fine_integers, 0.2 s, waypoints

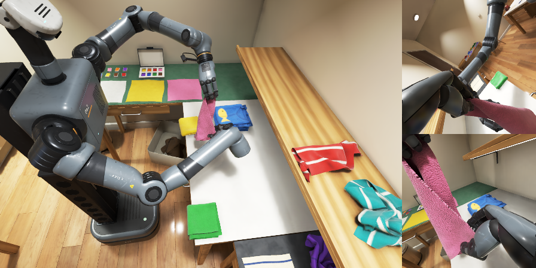R 587 5 1001, -62 46 -64, 65 75 -10, 26, tips 17 25 123, 25 68 124, 6 68 125, -14 68 121. L 563 52 1191, 26 -27 -93, 14 96 -24, 0, tips 13 -40 123, 24 -48 124, 6 -51 125, -13 -48 121. Base. Camera 402 -578 1721, 14 62 -77, 99 -16 5
58662,465,100141,-8480,-21132,-2690,2628,1699,2531,12318,2547,6830,12441,560,6788,12463,-1446,6790,12075,56323,5199,119086,1546,28326,-3831,0,1344,-4002,12341,2354,-4790,12407,560,-5113,12461,-1262,-4782,12140,0,0,0

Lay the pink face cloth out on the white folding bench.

58700,448,100203,-8483,-21175,-2718,2520,1702,2719,12319,2538,6640,12443,560,6541,12466,-1450,6587,12077,56306,5196,119106,1568,28319,-3832,0,2282,-7758,10270,2177,-2553,11196,560,-3838,11792,-1223,-4844,12135,1,-1,1
